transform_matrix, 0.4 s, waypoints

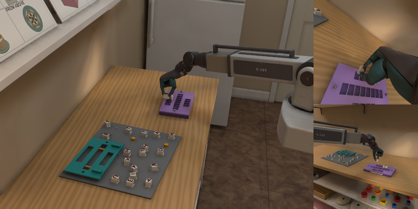R 695 -183 886, 0 0 -100, 99 -10 0, 2, tips 15 31 122, 16 63 122, 7 33 70, -8 29 64, -16 31 56. Base. Camera 109 1528 1753, 31 -83 -46, -93 -37 5
matrix: 0.101 0.995 0.001 0.695 0.995 -0.101 0.004 -0.183 0.004 0.001 -1.000 0.886; gripper: 0.002; thumb: 0.015 0.031 0.122; index: 0.016 0.063 0.122; middle: 0.007 0.033 0.070; ring: -0.008 0.029 0.064; little: -0.016 0.031 0.056
base: 0.000 0.000 0.000

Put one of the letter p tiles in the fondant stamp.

matrix: -0.165 0.986 0.004 0.696 0.986 0.165 -0.001 -0.234 -0.001 0.003 -1.000 0.874; gripper: 0.000; thumb: 0.016 0.040 0.119; index: 0.017 0.055 0.120; ring: -0.008 0.029 0.063; little: -0.016 0.031 0.058
